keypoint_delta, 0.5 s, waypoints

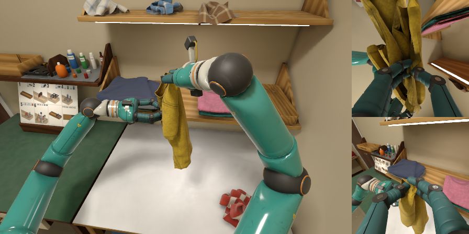R -10 213 475, -43 38 82, 89 1 46, 0, tips 0 -7 145, 12 2 147, -12 9 145. L -47 352 504, 99 9 6, -2 -34 94, 0, tips 0 5 146, 12 -4 148, -12 -4 147. Base. Camera 1601, -1 60 80, 100 1 0

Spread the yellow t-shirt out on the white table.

R526523505482497488480497491t500526484i500477486m500483491 L471458491489548515488548515t500470480i500526485m500521488 B500500500
